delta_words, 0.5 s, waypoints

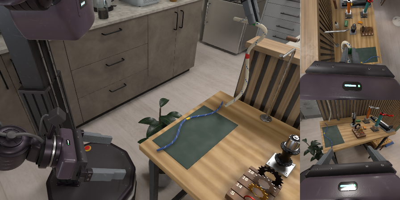R -87 419 334, 84 46 28, 37 -13 -92, 110. L 329 230 716, 30 82 -48, -85 0 -53, 11. Camera 643, 0 61 79, 100 0 0

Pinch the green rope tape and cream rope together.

R right 0 tipaway 0 L right 7 up 46 away 5 ccw 1 close 11
